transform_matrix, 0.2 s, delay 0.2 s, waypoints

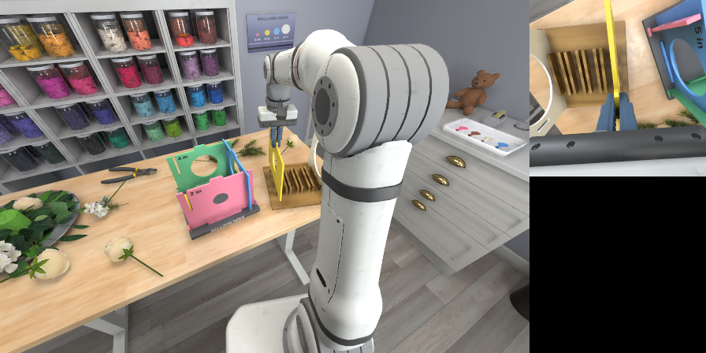R 548 12 209, 0 0 -100, 1 100 0, 5. Camera 5 137 580, 72 -12 -69, -16 -99 0
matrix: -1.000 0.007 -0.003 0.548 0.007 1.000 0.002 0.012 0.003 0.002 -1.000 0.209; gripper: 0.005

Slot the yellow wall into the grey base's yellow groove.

matrix: -1.000 0.007 -0.003 0.548 0.007 1.000 0.002 0.012 0.003 0.002 -1.000 0.309; gripper: 0.000
